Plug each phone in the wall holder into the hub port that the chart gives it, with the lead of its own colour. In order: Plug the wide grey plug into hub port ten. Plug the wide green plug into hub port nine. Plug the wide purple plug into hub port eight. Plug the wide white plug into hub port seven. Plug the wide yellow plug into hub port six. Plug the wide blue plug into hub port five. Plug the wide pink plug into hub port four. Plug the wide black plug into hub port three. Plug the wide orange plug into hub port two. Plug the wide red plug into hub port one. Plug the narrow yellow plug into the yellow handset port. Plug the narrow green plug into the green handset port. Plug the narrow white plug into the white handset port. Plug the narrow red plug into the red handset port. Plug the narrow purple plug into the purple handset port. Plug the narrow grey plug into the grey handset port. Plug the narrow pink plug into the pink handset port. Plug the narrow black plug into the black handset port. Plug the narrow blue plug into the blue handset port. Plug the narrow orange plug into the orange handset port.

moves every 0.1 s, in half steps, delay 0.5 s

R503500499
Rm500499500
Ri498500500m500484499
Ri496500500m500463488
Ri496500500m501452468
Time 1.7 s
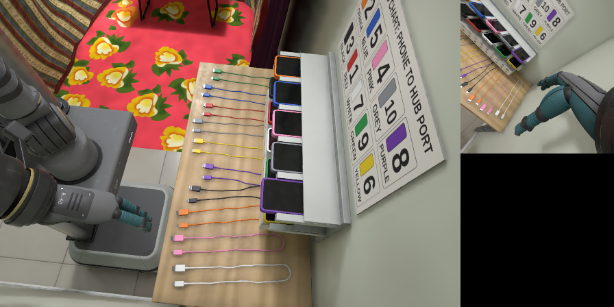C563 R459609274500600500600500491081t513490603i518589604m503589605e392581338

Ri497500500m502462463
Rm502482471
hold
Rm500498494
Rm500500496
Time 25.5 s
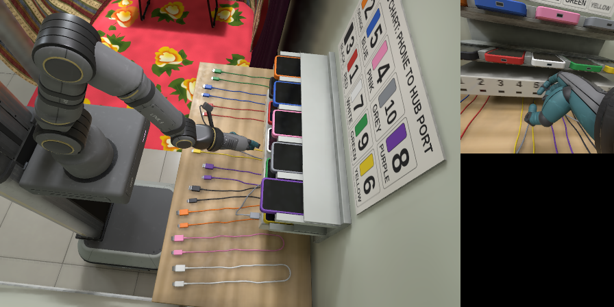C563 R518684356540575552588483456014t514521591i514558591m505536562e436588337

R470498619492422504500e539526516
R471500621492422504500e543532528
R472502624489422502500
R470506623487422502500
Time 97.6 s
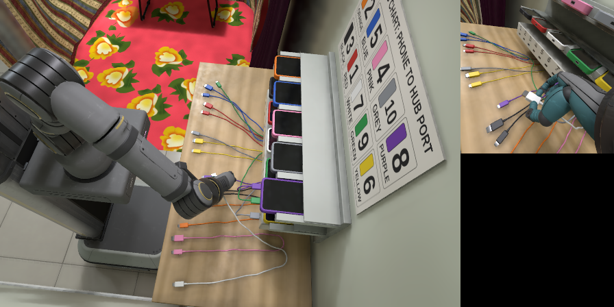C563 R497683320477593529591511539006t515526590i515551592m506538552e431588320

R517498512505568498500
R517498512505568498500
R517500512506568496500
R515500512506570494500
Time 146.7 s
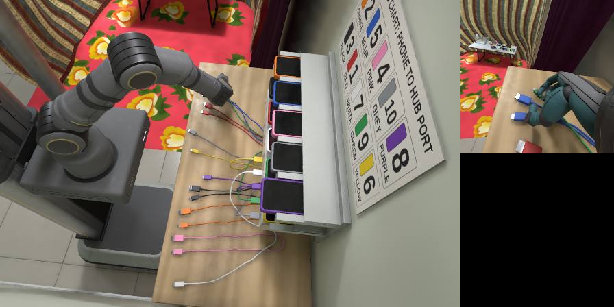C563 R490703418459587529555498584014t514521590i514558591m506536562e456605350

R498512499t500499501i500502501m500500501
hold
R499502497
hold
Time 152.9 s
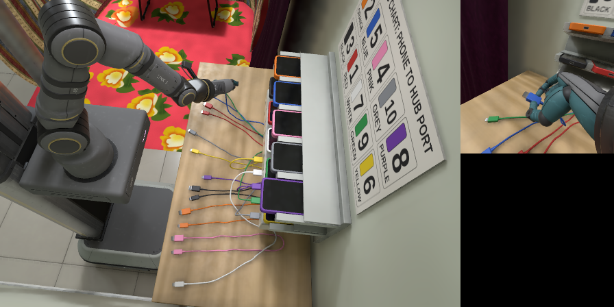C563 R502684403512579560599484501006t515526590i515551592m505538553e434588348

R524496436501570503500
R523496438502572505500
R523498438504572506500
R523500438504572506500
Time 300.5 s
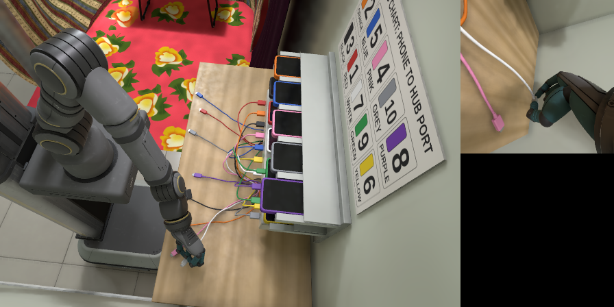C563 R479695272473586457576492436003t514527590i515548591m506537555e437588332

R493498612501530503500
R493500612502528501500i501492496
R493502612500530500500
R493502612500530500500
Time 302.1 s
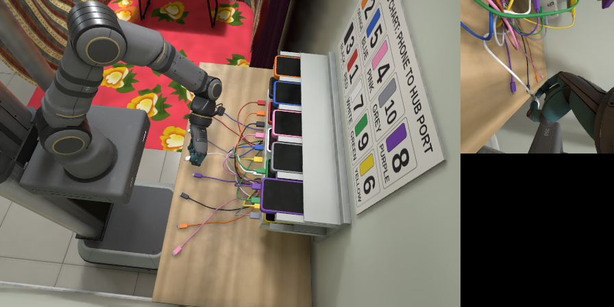C563 R476693343454587481524492403003t514527590i515548592m506538553e443595355

Rt500506498i501494497
R501504498t500504499i501496498
Rm500500501
hold
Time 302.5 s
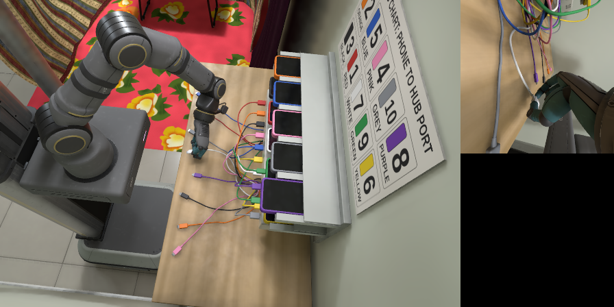C563 R476705353452586483518491402003t514527590i515548592m506538553e450604361

Rt501504498
hold
hold
Rt500502499i500498499
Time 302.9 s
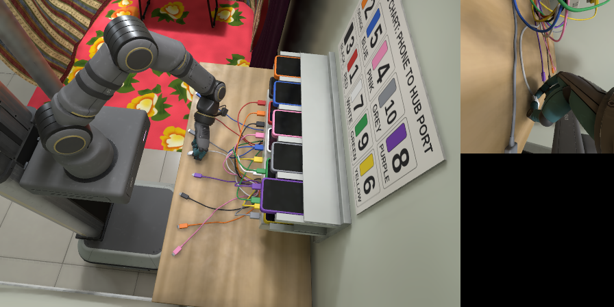C563 R476709354452586484518491402003t514527591i515548592m506538553e452606362

Rt500500501i500500501
Rt500499500i500501500
Rt500498500i500502500
R500500500t500497500i500503500
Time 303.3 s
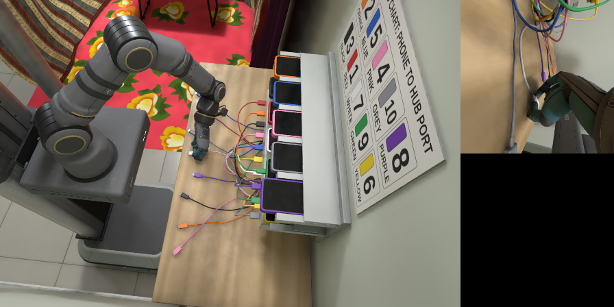C563 R476709354452586484518492402004t514527590i516548592m506538554e452606362

Rt500497500i500503499
Rt500494500i499507499m500499503
Ri499505499m500500505
Rt500495500m500500505
Rm500500505
Rm500499504
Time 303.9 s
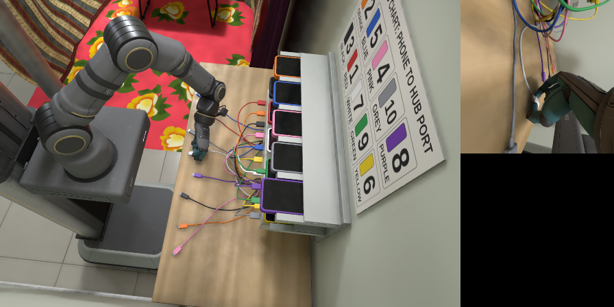C563 R476709354452586484518492402007t514524590i515551592m506538554e452606362

Rt501500500
R501496498t501501500
R501492498m500500501
R501486498t501502500
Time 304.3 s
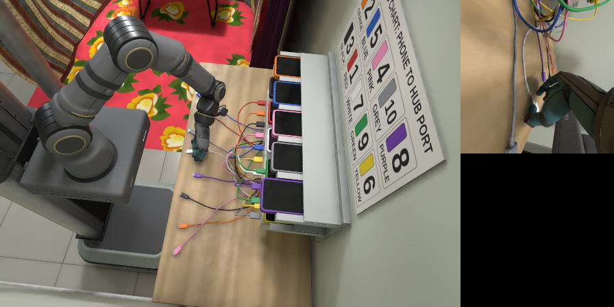C563 R476709354452586484518492402015t514519590i514556591m506537558e452606362

R501480498t500502500
R508474507501496498500t500503500
R523466520499488496500
R540468537498470493500
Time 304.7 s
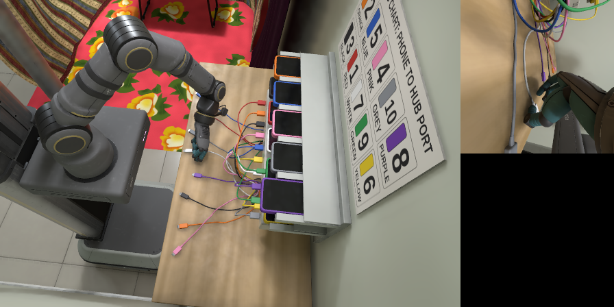C563 R476708354452586484518492402015t514519590i514556591m506536562e452606362

R551474549498452489500e478494528
R555482555499436485500
R555488555501428484500
R550492551504426482500
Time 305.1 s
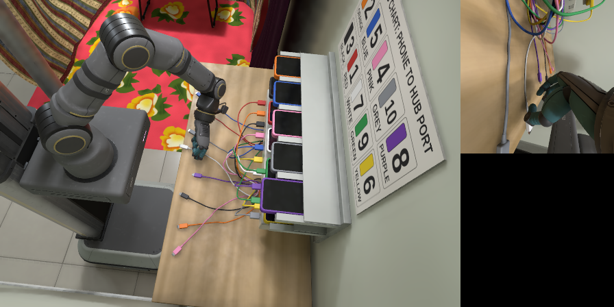C563 R477705354453586483519492402013t515521590i514556591m506536562e451604361

R544496545506424483500
R536498538508424482500
R529500531510424482500
R525500526512426483500
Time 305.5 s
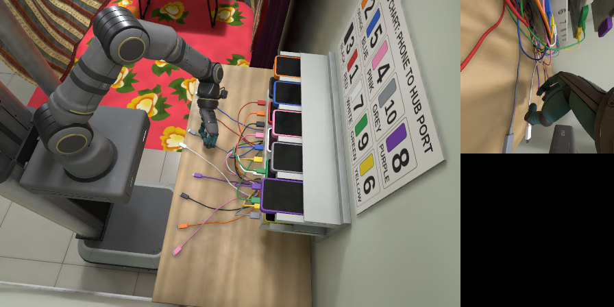C563 R486701362464589471544488411012t515522590i514556591m506536562e448603365

R522500522515426486500
R517500519517426489500
R514502513518428491500
R509502511519432494500
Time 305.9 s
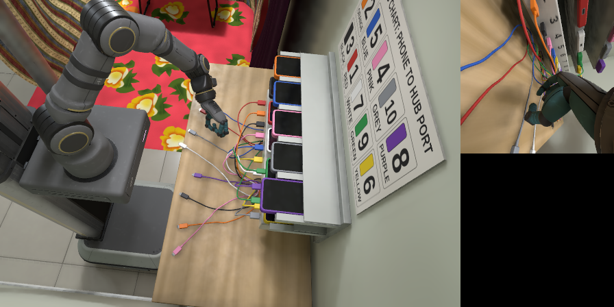C563 R494700369488592463576484437012t515522590i514556591m506536562e443600367

R508502507518436496500
R506500506518442498500
R505500504517446500500
R503498503516450501500
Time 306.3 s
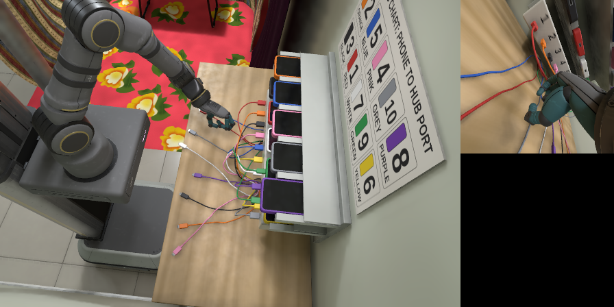C563 R499701373511595470594481473012t515522590i514556591m506536562e437595364

R504498501516452503500
R504498501515454505500
R504496501514456507500
R504496501516456508500
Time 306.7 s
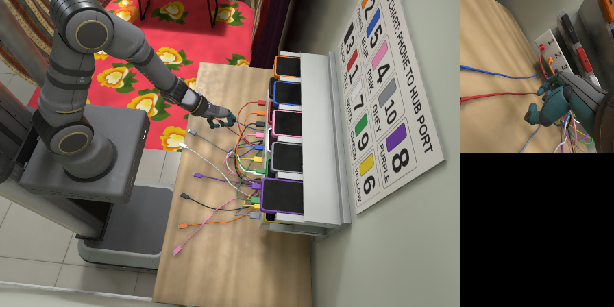C563 R501701375522597485598479506012t515522590i514556591m506536562e435591359

R504494501516456508500
R502494501514456509500
R502492501513456511500
R501492498511458510500
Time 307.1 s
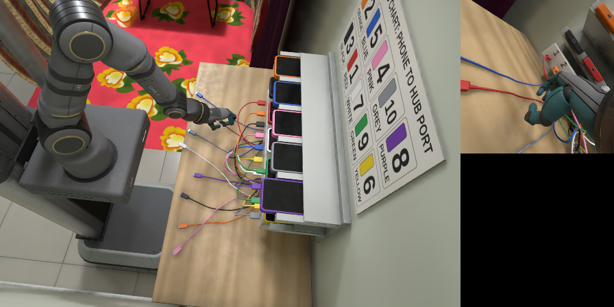C563 R501701376522598500593479530012t515522590i514556591m506536562e437590352

R501492496511460512500
R499492496511460512500
R499492496510460514500
R496492492509458516500e520518473
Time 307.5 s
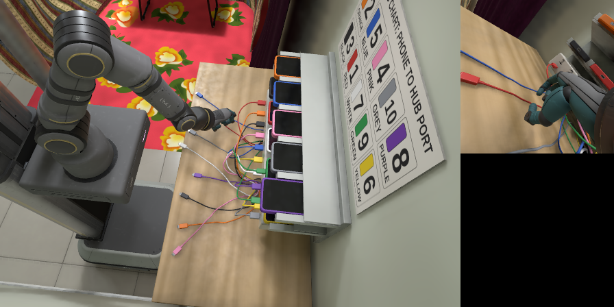C563 R501700377515598512584480550012t515522590i514556591m506536562e440590342

R493492489508454520500
R486492480505446523500
R477494469503438528500
R464496452497434533500
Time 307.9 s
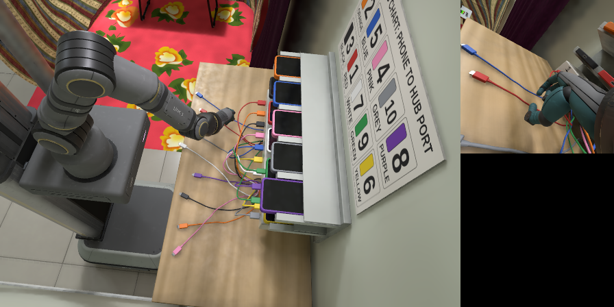C563 R501699377505598521572482567012t515522590i514556591m506536562e443591333

R452500431493432533500
R441506412491436531500
R436514398491448526500
R438522405492464518500
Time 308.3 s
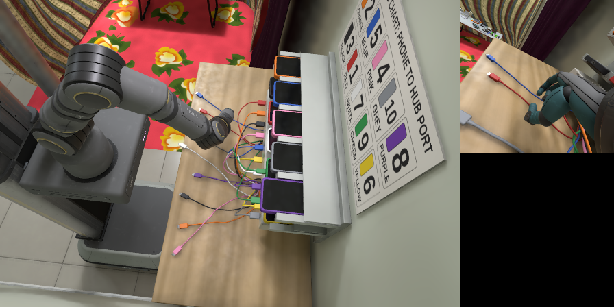C563 R499697375489596525553485583012t515522590i514556591m506536562e446594329

R448526423494480511500
R464524452
R479516474499496502500
hold
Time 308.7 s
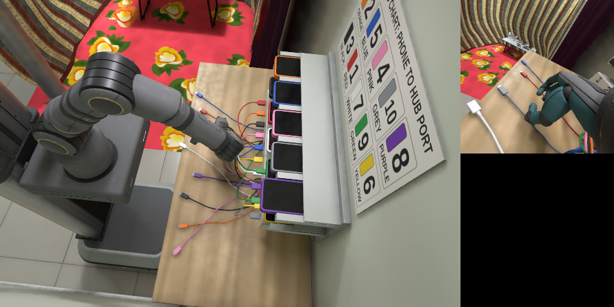C563 R490697364465593514521494598012t515522590i514556591m506536562e451598329

hold
hold
R500500500
hold
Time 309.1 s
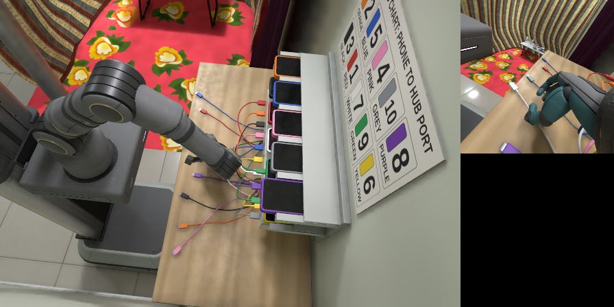C563 R481701352458590506510497600012t515522590i514556591m506536562e452600327

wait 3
R496488501500508500500
R488478504501518503500
R474480508502536507500
R463488510501552509500
R455498514502560511500
R453502513502560511500
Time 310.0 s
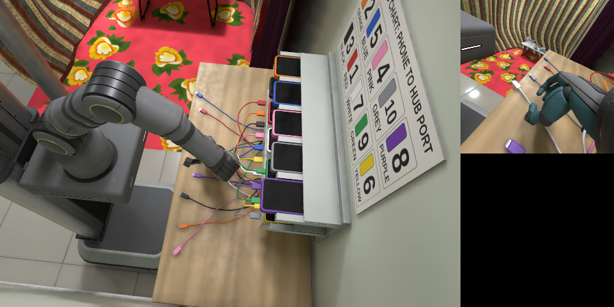C563 R481702351458590506509497600012t515522590i514556591m506536562e453601326

R459512514503548510500
R470520513502532505500
R482518509501516503500
R492512506
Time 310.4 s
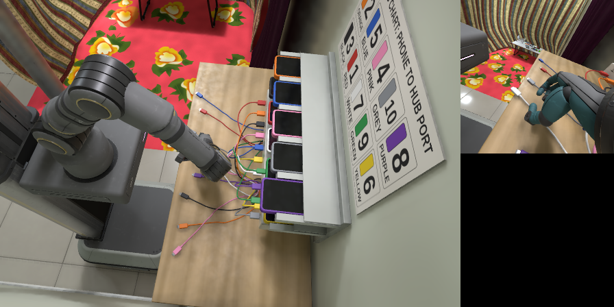C563 R477699353457589514525497597012t515522590i514556591m506536562e448596326

R497504501
hold
hold
R496508511500502500500e500502494
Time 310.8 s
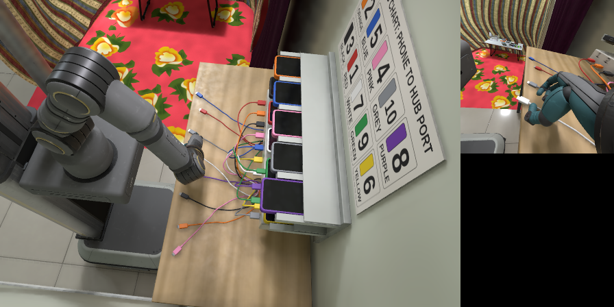C563 R471701356459587528553498585012t515522590i514556591m506536562e443593325

R490516522500504500500
R488528523500506500500
R490534516
R496534507
R499526504
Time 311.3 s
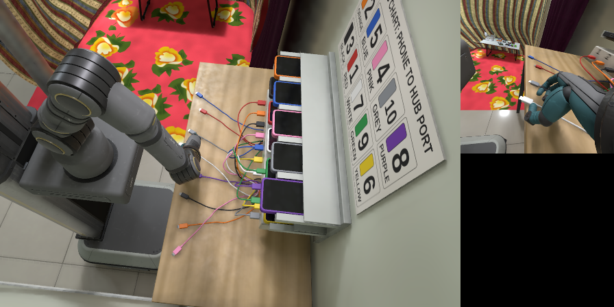C563 R470702357459587529555498584012t515522590i514556591m506536562e443593325

R500516500
hold
hold
Rt500501500i500498500
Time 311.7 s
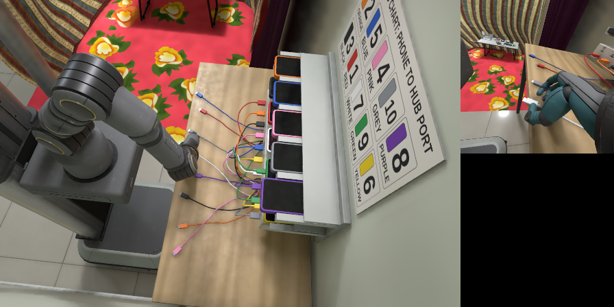C563 R468706360460587530557498582012t515522590i514556591m506536562e445595324

Rt500504499i501496499m500500498
Rt500506498i501493498m500500497
Rt500506498
Rt499499500i499503501m500500502
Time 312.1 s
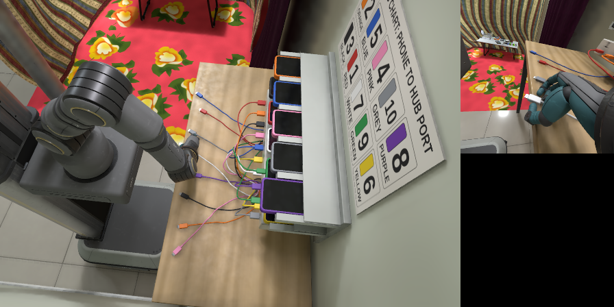C563 R468710361460587530557498582012t515522590i515556591m506536562e448597323

Rt499497501m500500502
hold
Rt499497501i499504501m500500501
Rt499504500i500496501
R500502500t500504500i500496501
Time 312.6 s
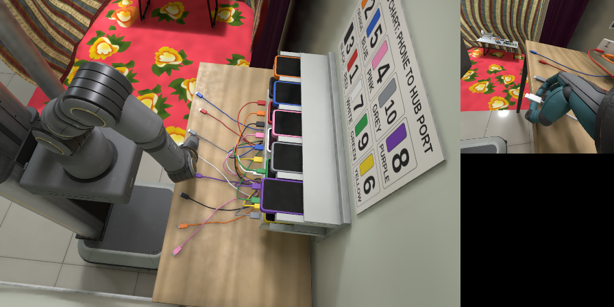C563 R468710361460587530557498582006t515525590i515550589m506537560e448597322

hold
R500498500t500504500i501495501
R500494500
R500488500i500495500
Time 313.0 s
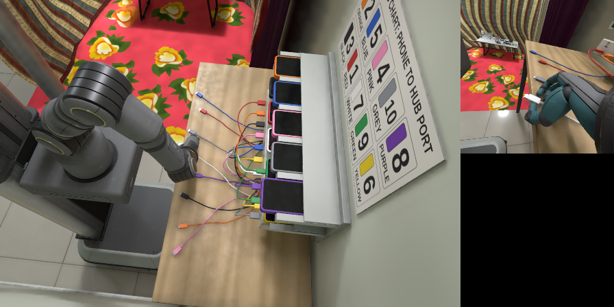C563 R468710361460587530557498582011t515522591i515555591m506536562e448597323

R500482500t500500499i500499499
R500478500t500502497i500496497m500500499
R501474498t500503497i501496497m500500497
R501474498t500503498i500497498
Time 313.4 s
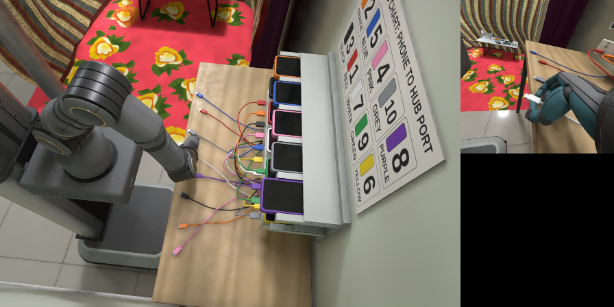C563 R468709361460587530557498582005t515525591i515550592m506536562e448597323

R501478498t500504499i500497499m500500497
R500486500m500500497
Rt500503499
Rm500500497
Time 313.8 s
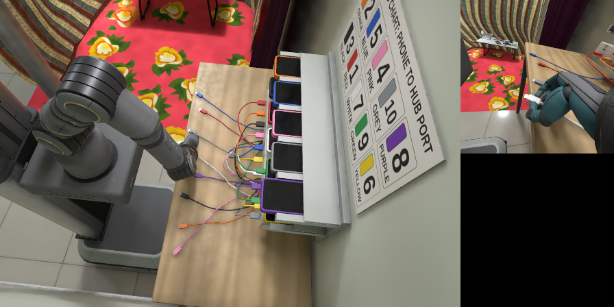C563 R468707361460587530557498582004t515526590i515548591m506536562e446595324

hold
hold
R506476500
R517454500502502501500
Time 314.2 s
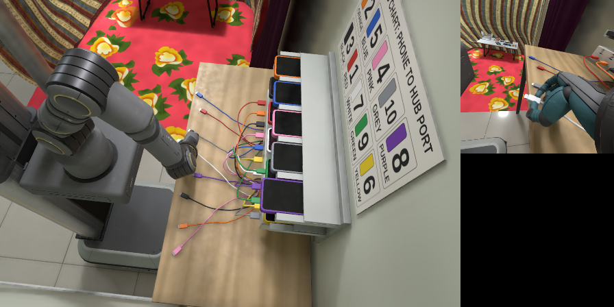C563 R468703361460587530557498582003t515526590i515548592m506536558e443593325

R540430501504512499500
R563420501508522501500
R589422499515536501500
R604430498517548500500t501503499i501496498m500501499
R610448494520558498500
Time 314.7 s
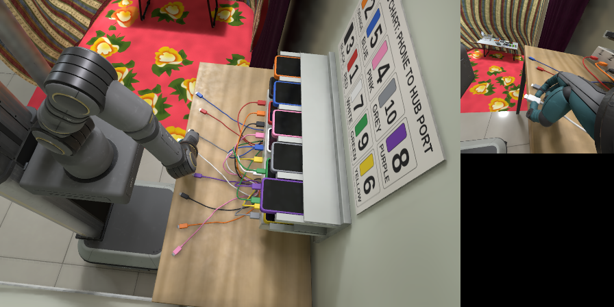C563 R468702361460587530557498582003t515526590i515548592m506536556e442593325

R606464492518564496500t501504499i501495498
R594480490516568495500t501505498i501495497m500500498
R584490489515572494500t500506498i501494497
R572496487510574495500t500507497i501493496m500500498
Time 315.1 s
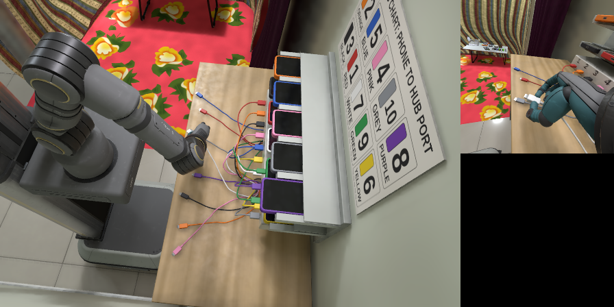C563 R479689361465585539568495573003t515526590i515548592m506536556e436588328

R563500488508574496500t500508497
R553502489504570499500
R546504490504568501500
R537504490501564503500
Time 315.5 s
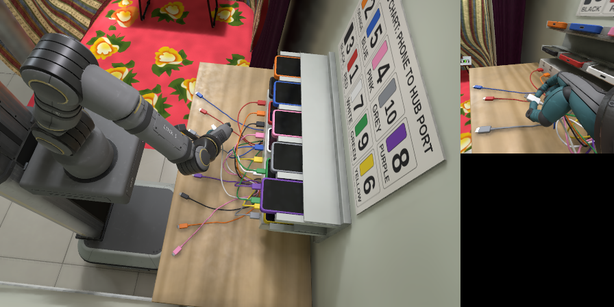C563 R497683360484580557589487544004t515526590i516548591m506537554e435588327

R532502492501560503500
R528502493499556502500
R525500494499554502500
R523500495501552504500
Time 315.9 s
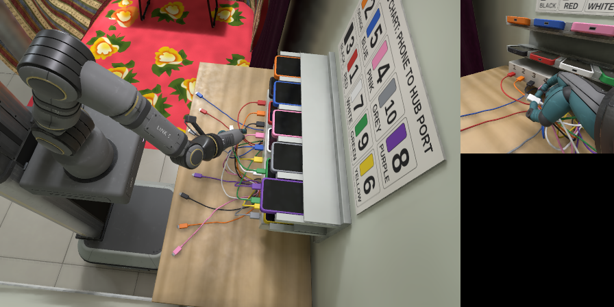C563 R508682358510578562599484504003t515526590i515548591m506537553e434588328

R520498496501550504500
R518498496501548504500
R518496496501548504500
R516496495501548504500
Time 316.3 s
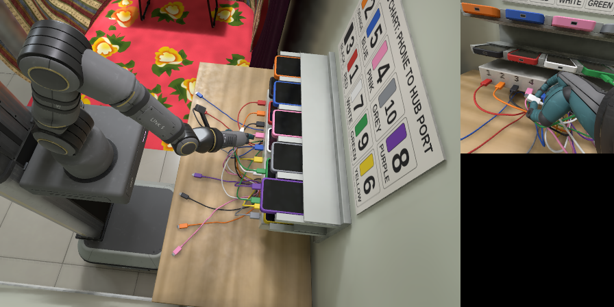C563 R515682357530577556594485471003t515527590i515547591m506537553e433587332

R517496493502550505500
R515494493503550503500
R515492493503552503500
R511492493502556505500
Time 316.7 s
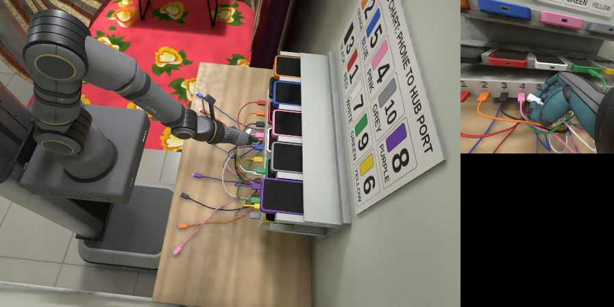C563 R519682356543578547583487445003t515527590i515547591m506537553e433586338

R510490491504562506500t501506498i501494497
R504488489506566506500t501507497
R500484487506570506500t502507497i502493496
R493482485506572506500i501493496
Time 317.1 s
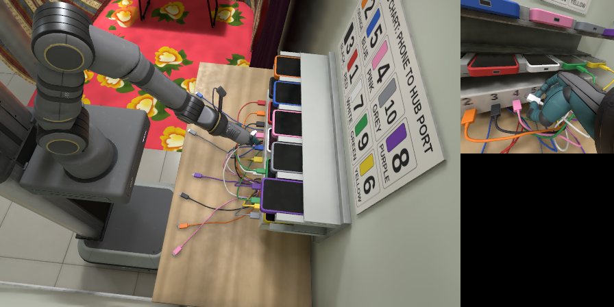C563 R522681355552578535565490424003t515527590i515547591m506537553e433587343

R487478483508572507500
R479474480509568505500
R478472478508562503500
R492472474506542502500
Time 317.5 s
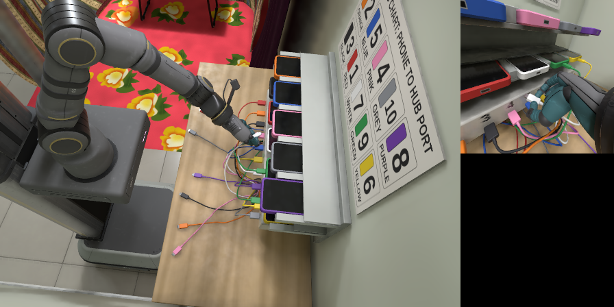C563 R524679353559579517535493407003t515527590i515547591m506537553e435588347

R509476474
R515484480t500506497i501495497
R510492489500502500500t500504499i501497499
Rt500503499m500500501
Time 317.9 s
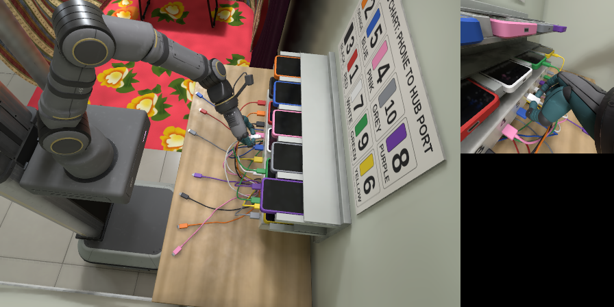C563 R521675349560580496496498400003t516526591i516547591m506537553e438590350

hold
Rm500500502
Ri500497498
hold
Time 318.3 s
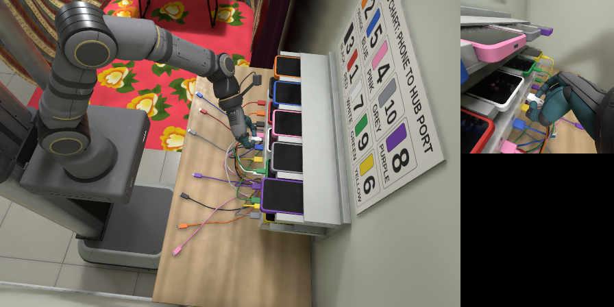C563 R522672346558581490482500402003t516526590i516547591m506537553e439591349

hold
hold
R505502498
R510504497
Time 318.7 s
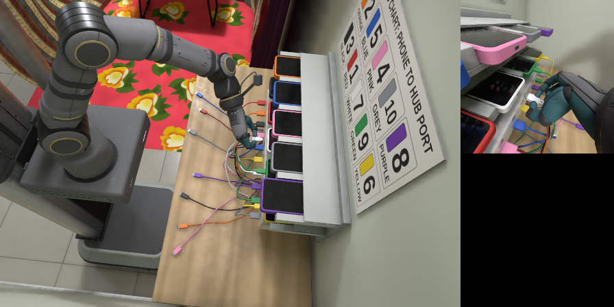C563 R522672346558581490482500402004t515526591i516548592m506537554e439591349

R514506496
R514506496
hold
hold
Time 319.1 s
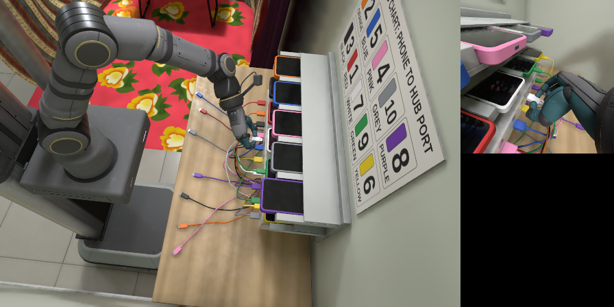C563 R522672346558581490482500402004t515526591i515548591m506537555e439591349

R503500499
hold
hold
hold
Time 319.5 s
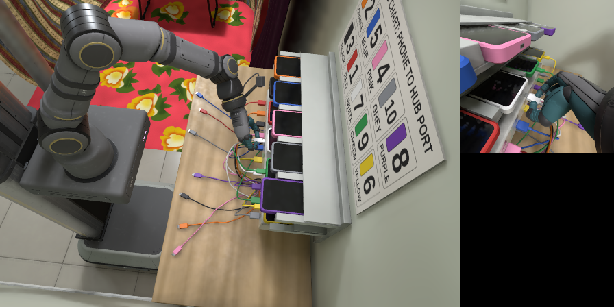C563 R524673345558581489482500402004t515526591i515548591m506537555e441592349

R503500499
R504500499
R507500498
R507500498
R507496498
R507492498
R508490496t501504499i501496498
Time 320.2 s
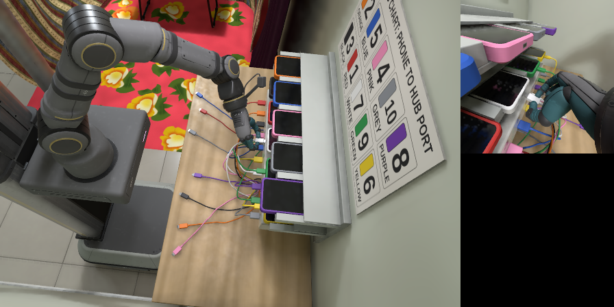C563 R525673345558580490482500402004t515526591i515548591m506537555e441592350

R508490496t501505498i501495497m500500499
Ri501494497
R505494498i501495498
Ri501494497m500500499
